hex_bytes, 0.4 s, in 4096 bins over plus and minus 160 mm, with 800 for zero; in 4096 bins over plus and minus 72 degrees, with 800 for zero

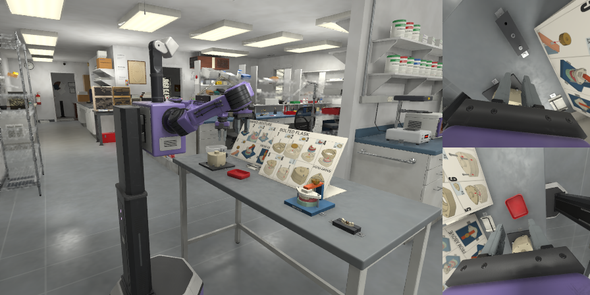R 113 209 1358, 0 100 0, -84 0 -55, 50. L 10 329 1742, 0 100 0, 98 0 -19, 26. Base. Camera 471, 0 22 98, 100 -1 0

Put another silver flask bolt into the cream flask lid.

80080080080080080077AA177C67FD7FC7FC3DCBA4800800800
